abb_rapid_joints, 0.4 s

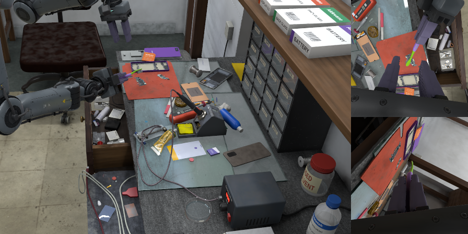R joints -2 15 -56 88 7 0 64, 384 111 86, 65 72 -26, -28 53 80, 9. L joints 1 16 -32 129 36 -111 65, 387 134 233, 23 -12 -97, -86 44 -26, 36. Torso joints 519. Base. Camera 273 -1177 902, 19 77 -61, 98 -19 7
T_ROB_R: MoveAbsJ [-2.3,15.0,-55.6,87.8,6.7,0.1,64.3], vmax, fine, tool0;
T_ROB_R: g_MoveTo 9.4;
T_ROB_L: MoveAbsJ [1.5,15.5,-32.2,129.1,36.3,-110.5,64.7], vmax, fine, tool0;
T_ROB_L: g_MoveTo 35.5;
Set_torso [518.8];
Set_base [0.0,0.0,0.0];

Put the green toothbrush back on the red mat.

T_ROB_R: MoveAbsJ [5.1,21.5,-66.3,89.2,13.5,2.2,33.7], vmax, fine, tool0;
T_ROB_R: g_MoveTo 0.0;
Set_base [0.0,0.1,0.0];
